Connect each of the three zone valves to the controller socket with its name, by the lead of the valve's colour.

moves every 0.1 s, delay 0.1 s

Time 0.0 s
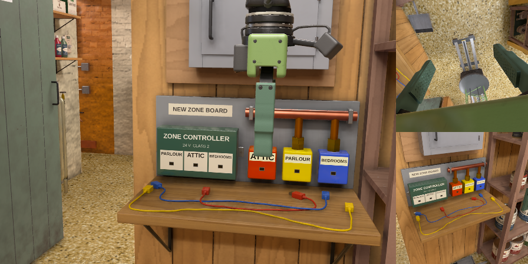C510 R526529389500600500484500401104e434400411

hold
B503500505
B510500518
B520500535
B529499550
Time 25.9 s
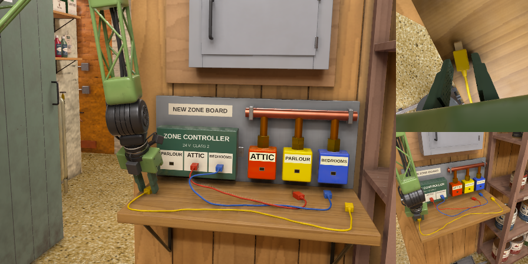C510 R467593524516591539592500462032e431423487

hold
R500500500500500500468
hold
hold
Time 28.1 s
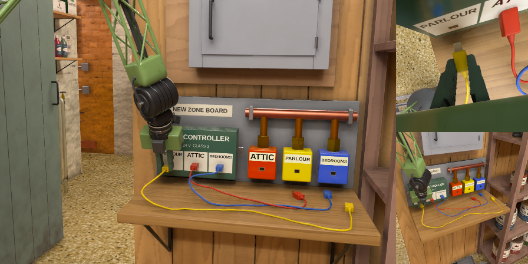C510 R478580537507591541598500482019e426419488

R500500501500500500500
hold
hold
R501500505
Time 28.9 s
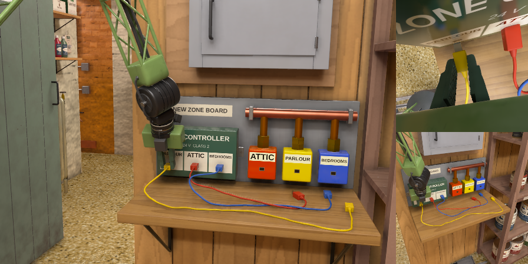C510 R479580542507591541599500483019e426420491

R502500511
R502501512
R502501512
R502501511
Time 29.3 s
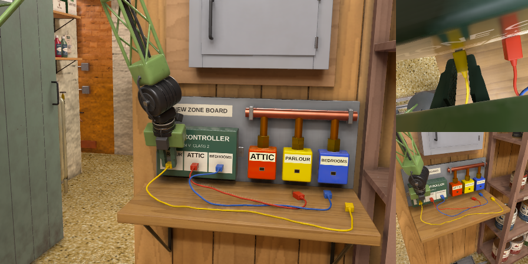C510 R480580545507591541598500483019e426421493

R503501511
hold
hold
R502501505
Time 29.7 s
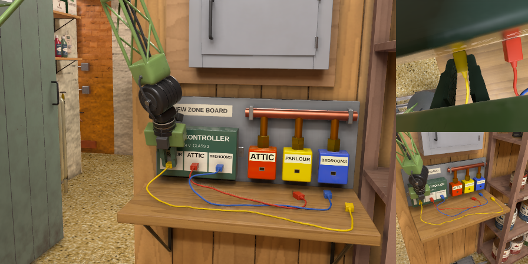C510 R480580545507591540599500483019e426421494

R501501500
R500501500
hold
hold
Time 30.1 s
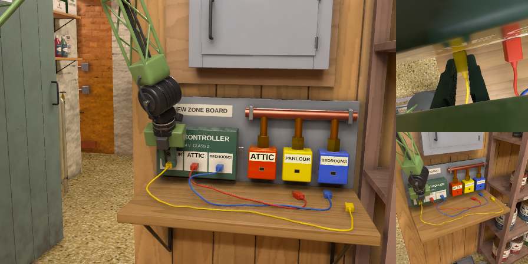C510 R480580545508591541599499483019e426421493

R499501501500500500513
hold
R500500500
hold
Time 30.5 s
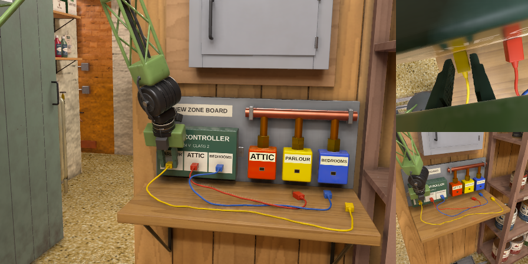C510 R479580545508591541598499483032e426421493

hold
hold
R499495496
R500490491
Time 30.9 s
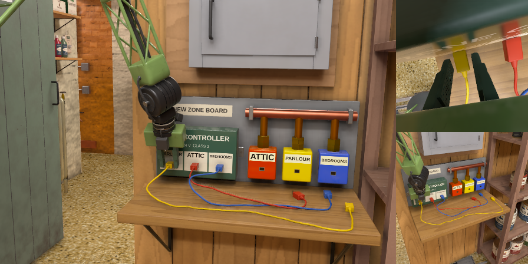C510 R479580545508591541598500483032e426421493

R507484484500499500500
R518482479500498500500
R531486478500497500500
R542494480500495501500
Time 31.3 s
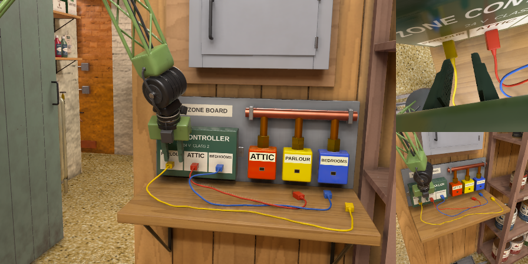C510 R485573537507591541599499485032e424417487

R548500483499495501500
R548500483499494500500
R547500485500493499500
R548501484500494499500
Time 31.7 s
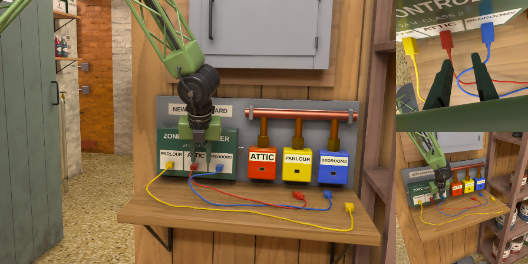C510 R505572530502591541600500494032e434423480

R547500484500494500500
R547500485500493500500
R548501485499492499500
R547501485499492499500
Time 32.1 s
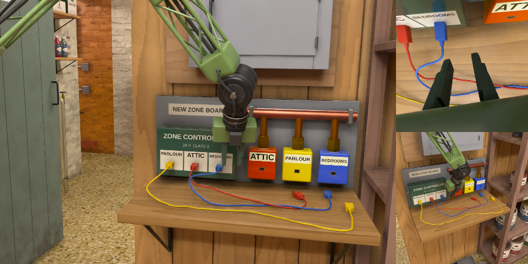C510 R527572523498591541600500504032e446432476

R547500484500493500500
R548501484500493500500
R548501484500493499500
R548501485500494499500
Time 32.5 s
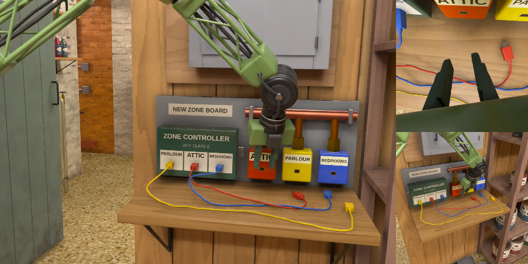C510 R548572517493592539599500516032e459444472

R547504486500495500500
R545511489499495500500
R533522497499495499500
R520529505500497499500
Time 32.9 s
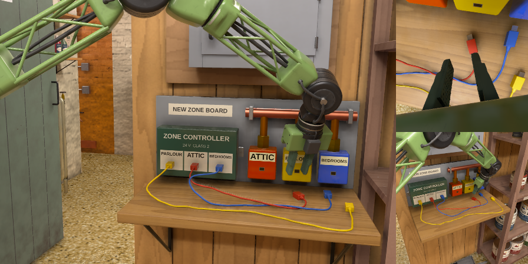C510 R568575511490592538597501524032e472461469

R508525507500498500500
R501516506
R498507503
hold
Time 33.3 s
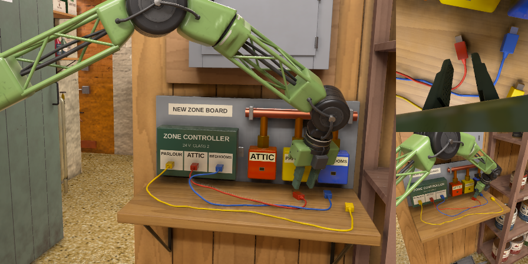C510 R571585514489592537596501527032e478471471

hold
R500500501
hold
hold
R499503501
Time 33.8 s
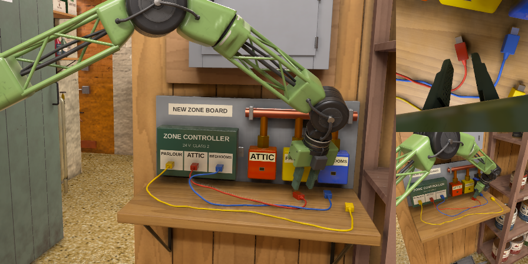C510 R571585514489592537596500527032e478471471

R499508503
R499514506500499500500
R499517508
R499515507
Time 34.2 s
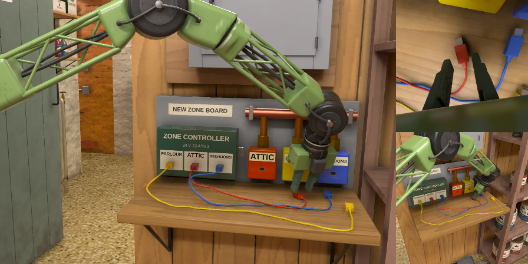C510 R570588515489592537596501528032e479473472

R499510505
R499504502
hold
hold
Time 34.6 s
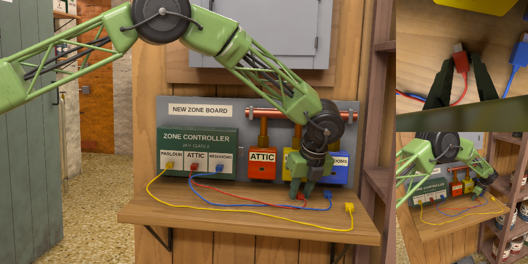C510 R570593518489592537596501528032e480476474

R500500500500500500468
hold
hold
hold
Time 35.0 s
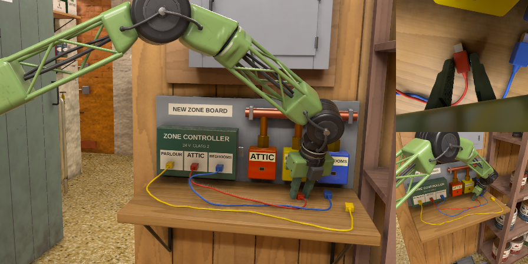C510 R570593518489592537596501528022e480475474

hold
hold
hold
hold
R501496500
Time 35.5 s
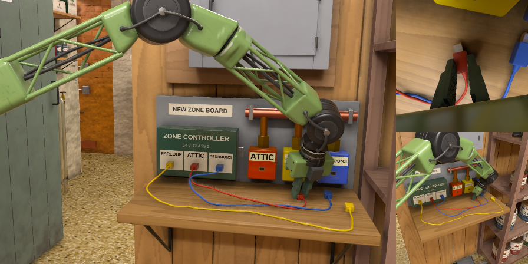C510 R570593518489592537596500528019e480475474

R499490500
R494482502500504500500
R487477504500509500500
R478480506500513500500
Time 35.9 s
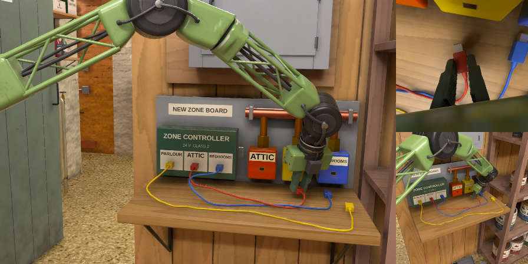C510 R568588518490592538597500524019e478472473

R471486508500516500500
R469491509500517500500
R469493509500517500500
R470495510500515501500
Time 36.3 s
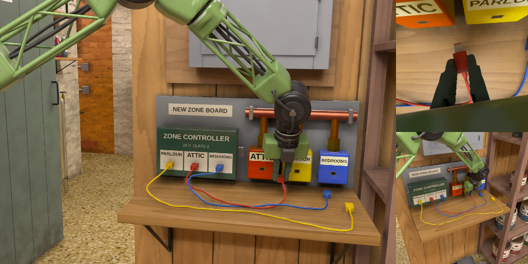C510 R556582522500592539600500500019e467456475

R472496511499512501500
R482497510499508500500
R491499509500504500500
R498500505
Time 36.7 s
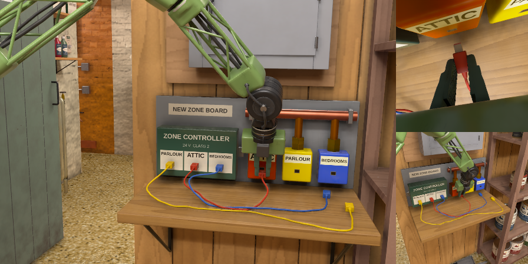C510 R546580526506592538599500483019e459446478

hold
hold
hold
R500500505
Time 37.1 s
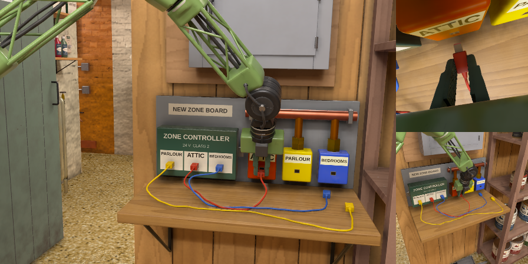C510 R545580527506592538599500483019e458445479

R501499510
R502500511
R502500509
R502500510
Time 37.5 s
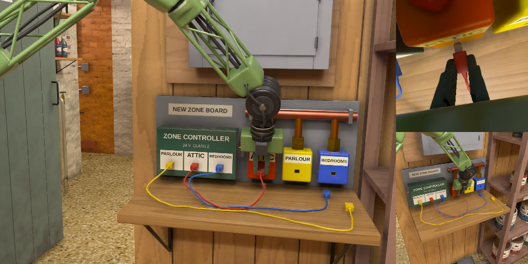C510 R546580530506592538599500483019e458446481

R502500511
R502501513
R503501514
R503501513
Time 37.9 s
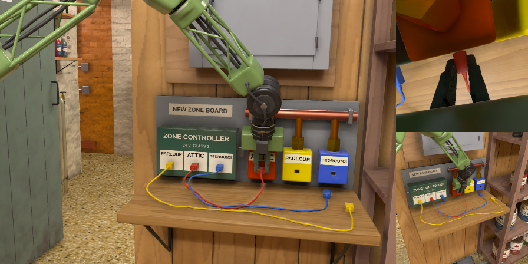C510 R547580534506592538599500483019e458447483

R503501512
hold
hold
R502501505
R500501499
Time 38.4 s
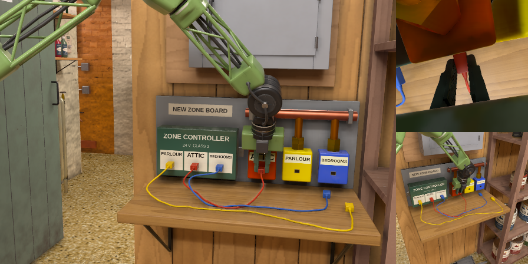C510 R547580534506593537599501483019e458448483

R500501499
R499501501
hold
hold
R499501501500500501513
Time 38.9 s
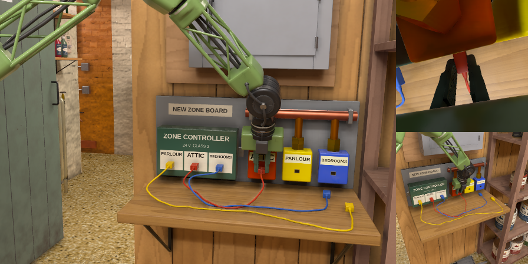C510 R547580534507592538599500483019e458447483

hold
hold
hold
hold
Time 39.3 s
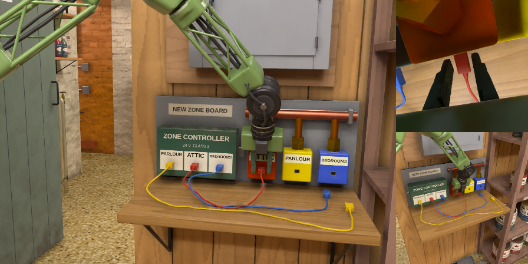C510 R546580534506592538598501483032e458447483

hold
hold
hold
R499495496
R500489491
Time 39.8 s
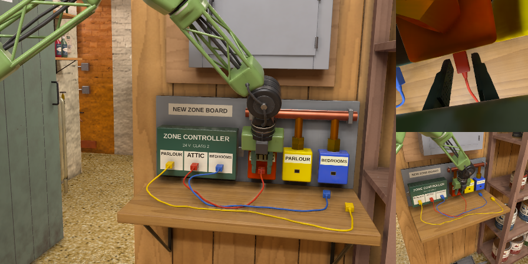C510 R546580534506592538598501483032e458447483

R509483483
R520482478500501500500
R534487477500503499500
R544494479500503500500
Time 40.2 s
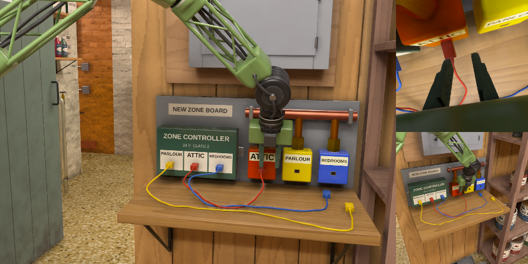C510 R553573526507592538598501481032e458445478

R549500482500504500500
R550502483501505499500
R550504485501504499500
R549511488500504500500
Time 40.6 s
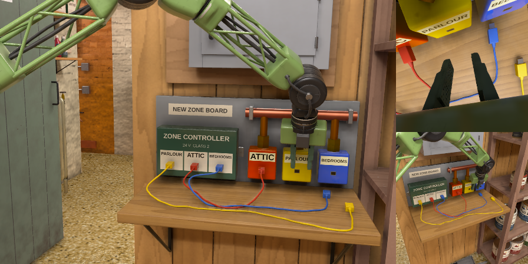C510 R574572518509592538597500476032e468456473

R539521496500504499500
R526528504500503499500
R514525508500502499500
R506518507
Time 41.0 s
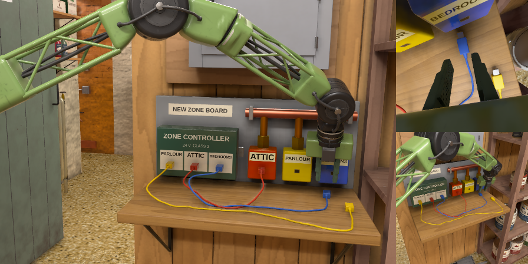C510 R589582517511592537596501471032e479473472

R501507503
hold
hold
hold
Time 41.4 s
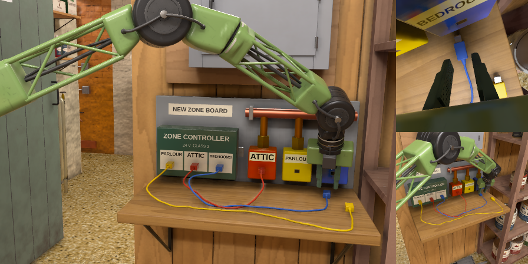C510 R590585518512592537596500471032e480477473

R500503502
R501507504500499500500
R502513507500498500500
R503517509500497500500
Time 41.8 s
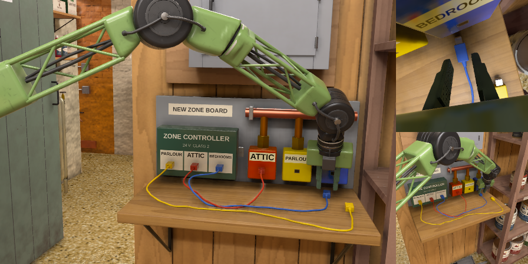C510 R590587520511592537596500472032e481478474

R502516508
R502511505
hold
hold
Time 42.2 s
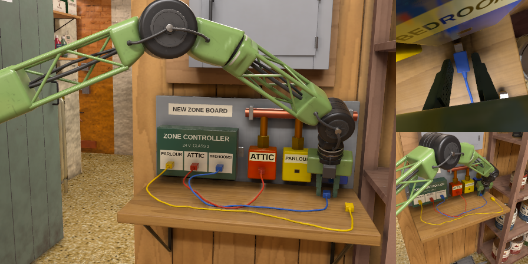C510 R591593523510592538596500474032e483483476

R499500500500500500468
hold
R500500500
hold
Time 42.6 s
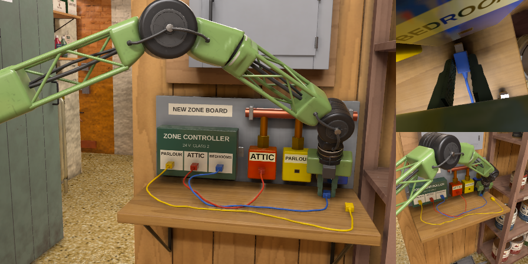C510 R591593523510592538596500474020e483483476

hold
hold
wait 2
R500498496
R499494492
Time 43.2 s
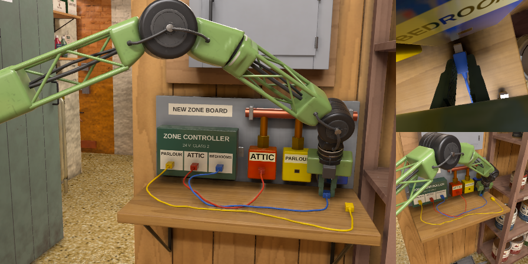C510 R591593523510592538596500474019e483483476

R498485489500498500500
R498478488500495500500
R505475490500494500500
R511478496500494500500
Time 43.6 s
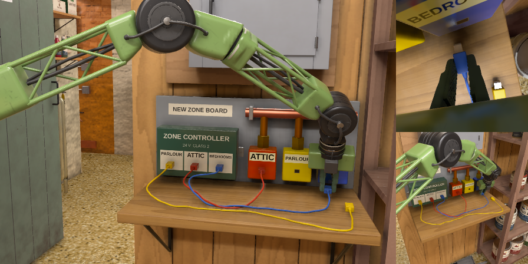C510 R590587518509592538597500477019e482479473

R511487502
R507493505500498500500
R503497504
hold
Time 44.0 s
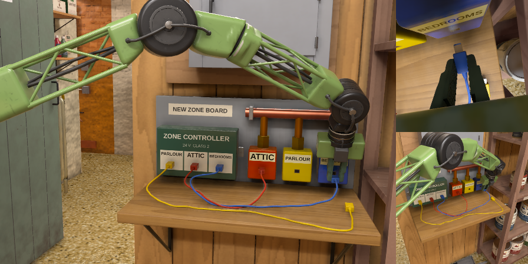C510 R594580518507592538599500483019e483482472

hold
R502500505
R503499510500501500500
R502500512
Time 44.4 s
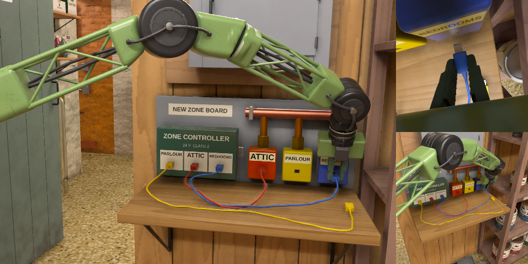C510 R595580519507592538599500483019e484483473

R502500509
R502501509
R502501511
R503500515
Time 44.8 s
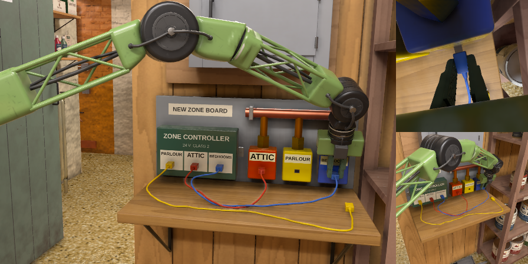C510 R596580523507592538598500482019e484485476

R504501518
R504501516
R504501515
hold
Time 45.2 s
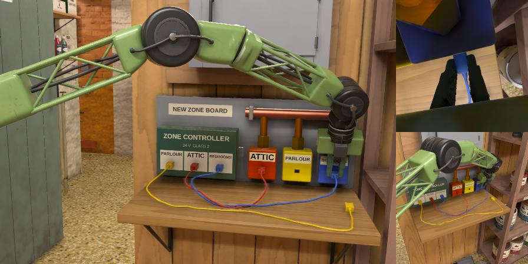C510 R596580526506593537599501483019e485488477

hold
R503501506
R501501499
R500501499
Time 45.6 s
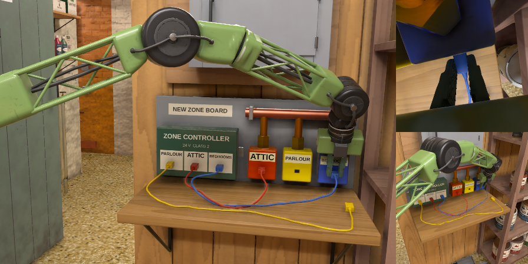C510 R596580526506593537599500483019e484487478

hold
hold
R499501502501499500513
hold
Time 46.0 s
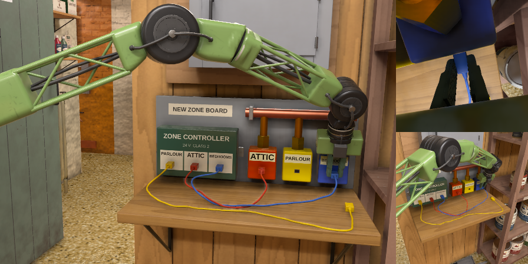C510 R596580526507592538598499483019e484486477

hold
hold
R500499500
hold
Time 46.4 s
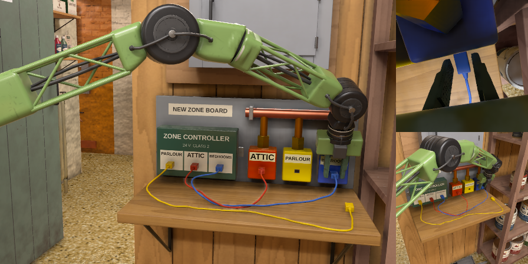C510 R596580526507592539599499483032e484486477

hold
hold
R499495496
R498490491
R497485480499501500500
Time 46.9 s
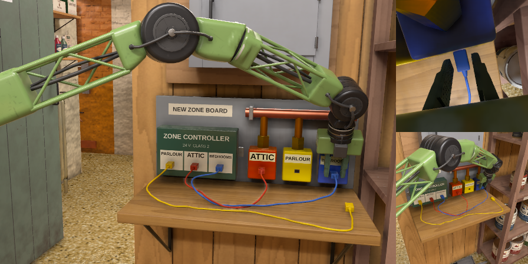C510 R596579524507592539599500483032e484485476

R497484469499502501500
R496486458499504501500
R495493453498505500500
R496502451498505501500
